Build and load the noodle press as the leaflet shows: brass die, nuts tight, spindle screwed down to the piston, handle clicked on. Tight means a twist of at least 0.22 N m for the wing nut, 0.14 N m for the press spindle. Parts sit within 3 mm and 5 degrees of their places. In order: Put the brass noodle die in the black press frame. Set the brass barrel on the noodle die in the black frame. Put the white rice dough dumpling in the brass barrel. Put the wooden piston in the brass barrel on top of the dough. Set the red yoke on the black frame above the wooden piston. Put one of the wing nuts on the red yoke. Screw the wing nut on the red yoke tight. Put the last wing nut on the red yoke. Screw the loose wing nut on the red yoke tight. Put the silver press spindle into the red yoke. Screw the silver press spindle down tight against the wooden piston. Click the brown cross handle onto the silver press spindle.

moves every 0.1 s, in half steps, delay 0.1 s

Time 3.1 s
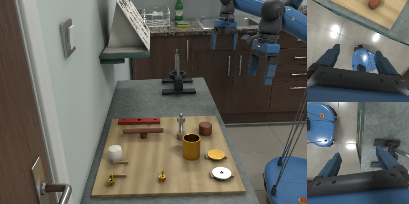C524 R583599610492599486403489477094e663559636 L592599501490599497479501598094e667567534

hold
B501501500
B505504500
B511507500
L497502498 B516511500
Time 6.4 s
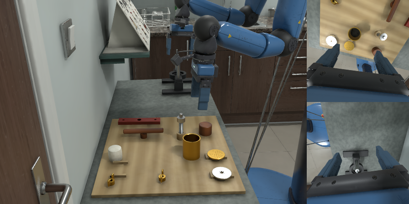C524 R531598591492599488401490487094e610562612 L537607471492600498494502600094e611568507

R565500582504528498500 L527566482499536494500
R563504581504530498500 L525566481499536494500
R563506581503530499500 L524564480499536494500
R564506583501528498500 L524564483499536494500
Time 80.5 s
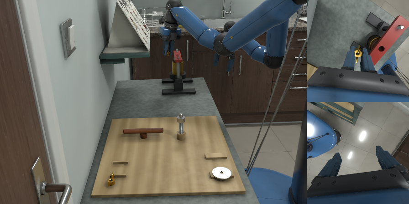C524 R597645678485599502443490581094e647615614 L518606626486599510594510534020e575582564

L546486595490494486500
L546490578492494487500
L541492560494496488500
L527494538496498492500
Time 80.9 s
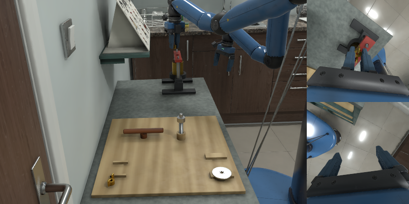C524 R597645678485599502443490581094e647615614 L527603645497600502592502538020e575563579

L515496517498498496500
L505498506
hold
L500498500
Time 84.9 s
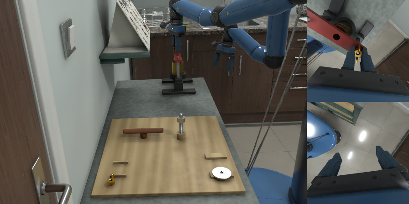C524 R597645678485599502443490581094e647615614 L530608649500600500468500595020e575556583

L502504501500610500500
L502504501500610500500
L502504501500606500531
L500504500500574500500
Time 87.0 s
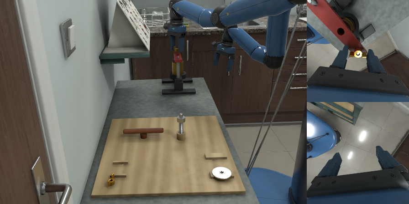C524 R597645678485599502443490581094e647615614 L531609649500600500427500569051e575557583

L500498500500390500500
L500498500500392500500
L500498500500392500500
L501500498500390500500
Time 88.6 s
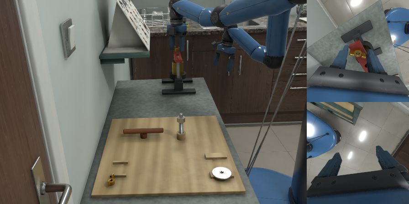C524 R597645678485599502443490581094e647615614 L531608649500600500583500445051e575557583

L500498500500392500500
L500498500500396500461
L501500498500428500500
L501500498500464500500
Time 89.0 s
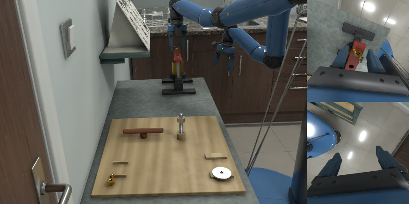C524 R597645678485599502443490581094e647615614 L531608649500600500597500523051e575557583

L500500500500486500500
L500498500500496500500
hold
hold
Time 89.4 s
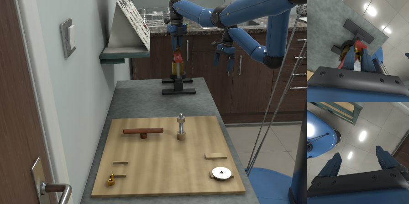C524 R597645678485599502443490581094e647615614 L531608649500600500592500539020e575557583

hold
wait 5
L501496498500546500500
L501496498500592500500
L500498500500608500500
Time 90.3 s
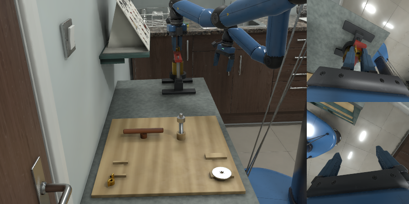C524 R597645678485599502443490581094e647615614 L531608649500600500599500516020e575557583

L500498500500608500500
L500498500500608500500
L501498498500610500500
L503498499500610500500
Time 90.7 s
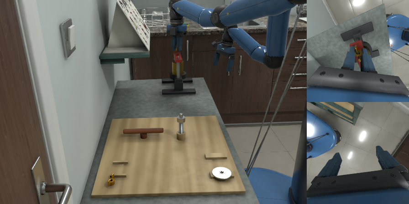C524 R597645678485599502443490581094e647615614 L530608649500600500579500438020e575557583

L503498499500608500500
L503498499500608500500
L503498499500610500500
L503498499500610500500
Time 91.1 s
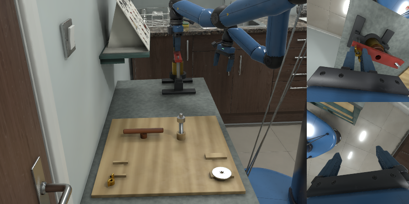C524 R597645678485599502443490581094e647615614 L530608649500600500508500400020e575557583

L501498498500610500500
L501498498500610500500
L502498497500608500500
L502498497500608500500
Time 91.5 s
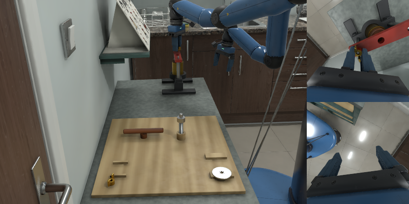C524 R597645678485599502443490581094e647615614 L530608649500600500431500427020e575557583

L502498497497610501500
L502498497499610502500
L502498497500608500500
L502498497498608499500
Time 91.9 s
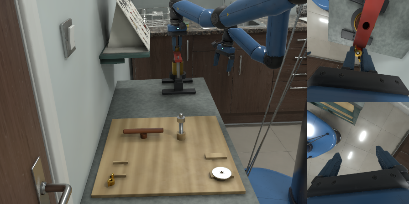C524 R597645678485599502443490581094e647615614 L530608649500600501400500502020e576557583

L501498498500608500500
L501498498500610500500
L499498497499610502500
L499498497499608502500
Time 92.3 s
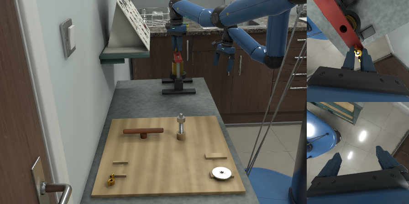C524 R597645678485599502443490581094e647615614 L531608649500600500434500575020e575557583

L499498497500608500500
L499498497500610500500
L499498497500610500500
L501498498500608500500
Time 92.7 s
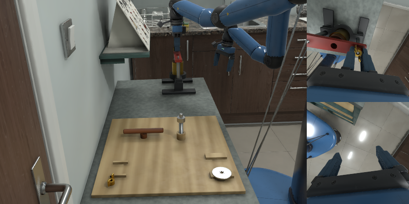C524 R597645678485599502443490581094e647615614 L531608649500600500510500599020e575557583

L501498498500602500530
L501498498500572500500
L500498500500538500500
L500498500500516500500
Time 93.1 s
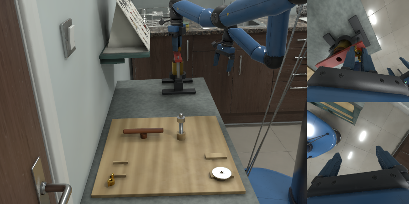C524 R597645678485599502443490581094e647615614 L531608649500600500567500574020e575557583

hold
hold
hold
hold
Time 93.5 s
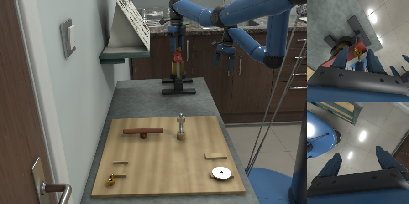C524 R597645678485599502443490581094e647615614 L531608649500600500570500571050e575556583

L501498498
hold
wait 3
L500500500
L500502500
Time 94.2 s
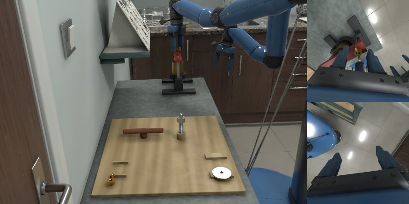C524 R597645678485599502443490581094e647615614 L531608649500600500570500571050e575557583

hold
hold
hold
L500498500500454500500
L500498500500408500500
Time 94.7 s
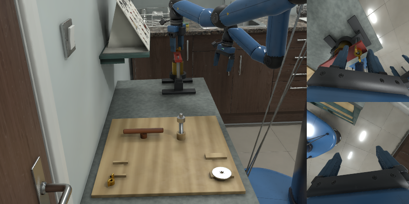C524 R597645678485599502443490581094e647615614 L531608649500600500570500571050e575557583

L500500500500392500500
L501500498500392500500
L501500498500392500500
L500500500500390500500
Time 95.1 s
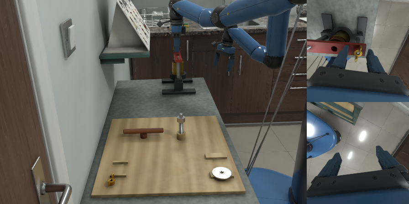C524 R597645678485599502443490581094e647615614 L531608649500600500502500600050e575557583

L500500500500390500500
L500498500500390500500
L500498500500392500500
L500498500500392500500
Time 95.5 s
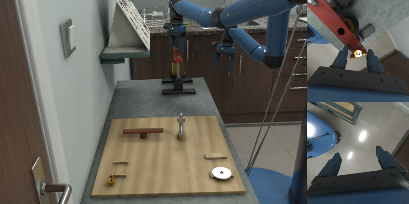C524 R597645678485599502443490581094e647615614 L531608649500600500427500569050e575557583

L500500500500390500500
L501500498498392499500
L501500498498392499500
L500498500500390500500
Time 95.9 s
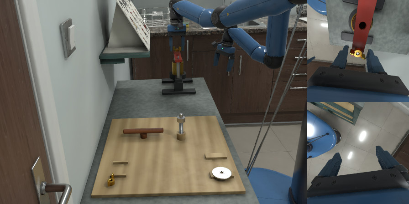C524 R597645678485599502443490581094e647615614 L531608649500600500400500493050e575557583

L500500500500392500500
L500500500500392500500
L500498500500390500500
L502498501500392500500
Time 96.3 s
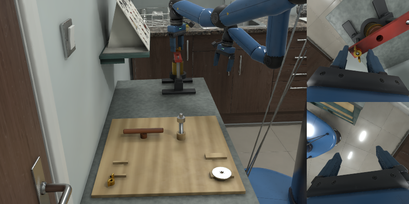C524 R597645678485599502443490581094e647615614 L530608649500600500438500422050e575556583

L500500500500392500500
L501500498500390500500
L501500498500390500500
L500500500500392500500
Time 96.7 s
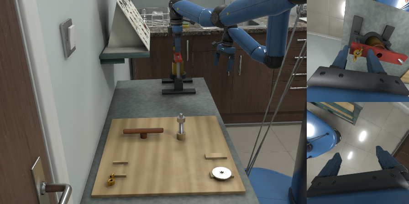C524 R597645678485599502443490581094e647615614 L531608649500600500516500401050e575556583

L500500500500392500500
L500498500500392500500
L500500500500392500500
L500500500499390502500
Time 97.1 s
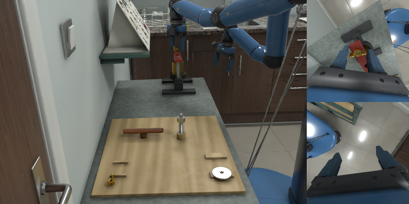C524 R597645678485599502443490581094e647615614 L531608649500600500583500445050e575557583

L500500500499390502500
L502498501500398500461
L501498498500430500500
L501498498500462500500
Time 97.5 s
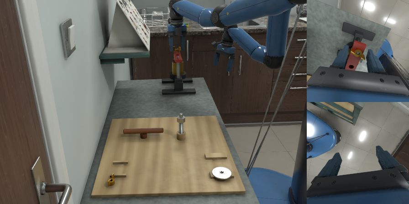C524 R597645678485599502443490581094e647615614 L531608649500600500597500522050e575556583

L500500500
L500500500500496500500
hold
hold
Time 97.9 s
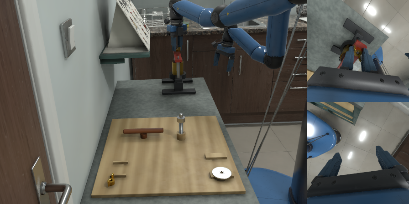C524 R597645678485599502443490581094e647615614 L531608649500600500592500539021e575556583

hold
hold
L500500500500546500500
L500500500500592500500
L500500500500608500500
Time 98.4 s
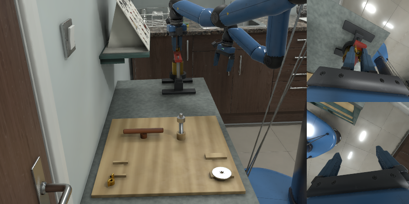C524 R597645678485599502443490581094e647615614 L531608649500600500599500516020e575556583

L500500500500610500500
L500500500500610500500
L501500498500608500500
L503500499500608500500
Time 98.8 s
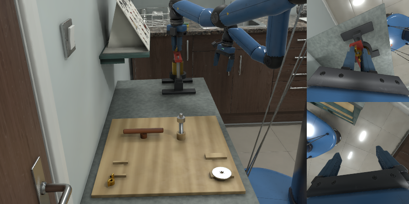C524 R597645678485599502443490581094e647615614 L530608649500600500579500438020e575556583

L503500499500610500500
L503500499500610500500
L503500499500608500500
L503500499498610499500
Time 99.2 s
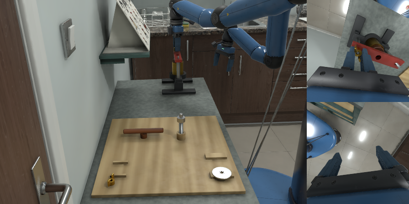C524 R597645678485599502443490581094e647615614 L530608649499600500507500400020e576557583

L501500498498610499500
L501500498500610500500
L502500497500608500500
L502500497498608499500
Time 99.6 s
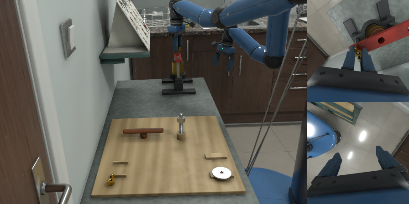C524 R597645678485599502443490581094e647615614 L530608649499600500431500427020e576557583

L502500497498608499500
L502500497498610499500
L502500497498610499500
L501500498500608500500
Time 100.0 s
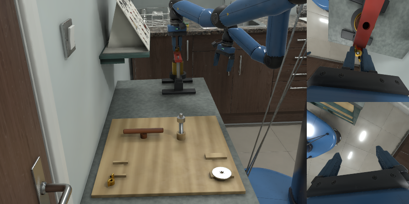C524 R597645678485599502443490581094e647615614 L530608649500600500400500501020e575557583

L501500498500608500500
L499500497500610500500
L499500497500610500500
L499500497500608500500
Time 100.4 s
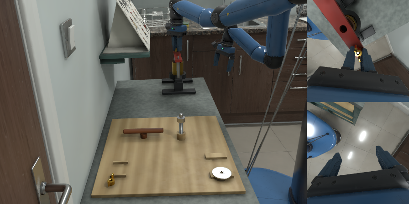C524 R597645678485599502443490581094e647615614 L531609649500600500434500575020e575557583

L499500497500608500500
L499500497500608500500
L499500497500610500500
L499500497500610500500
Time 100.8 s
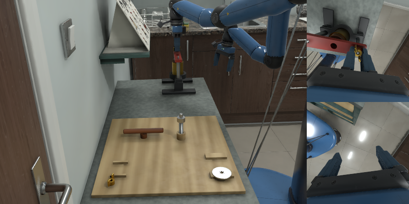C524 R597645678485599502443490581094e647615614 L531609649500600500510500600020e575557583

L501500498500602500530
L500500500500572500500
L500500500500538500500
hold
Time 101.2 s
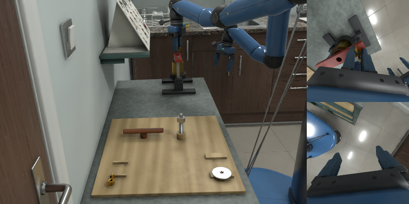C524 R597645678485599502443490581094e647615614 L531609649500600500567500574020e575556583

L500500500500504500500
hold
hold
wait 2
L501498498502454501500
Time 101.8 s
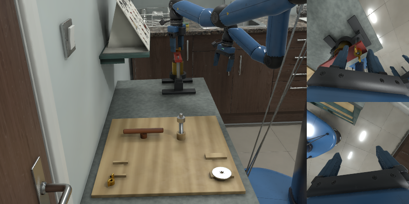C524 R597645678485599502443490581094e647615614 L531609649500600500570500571050e575556583

L500498500500408500500
L500500500500392500500
L500498500500392500500
L501500498500390500500
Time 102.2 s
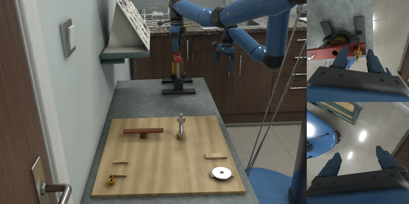C524 R597645678485599502443490581094e647615614 L531608649500600500523500597050e575557583

L500500500500390500500
L500500500500392500500
L500498500500392500500
L501498498500392500500
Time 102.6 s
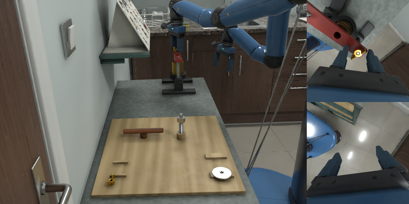C524 R597645678485599502443490581094e647615614 L531609649500600500443500582050e575557583

L501500498500390500500
L500500500500392500500
L500500500500392500500
L500500500500392500500
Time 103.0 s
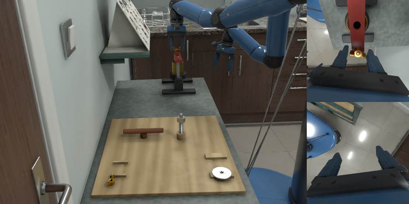C524 R597645678485599502443490581094e647615614 L531609649500600500401500514050e576557583

L500500500500390500500
L500498500500390500500
L501498498500392500500
L501500498500392500500
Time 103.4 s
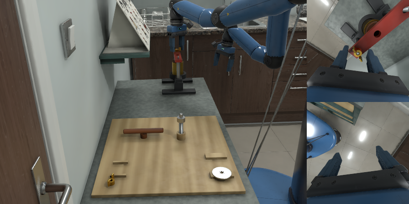C524 R597645678485599502443490581094e647615614 L531609649500600500423499436050e576557583

L500500500501390498500
L500498500501390498500
L500498500500392500500
L500500500500392500500
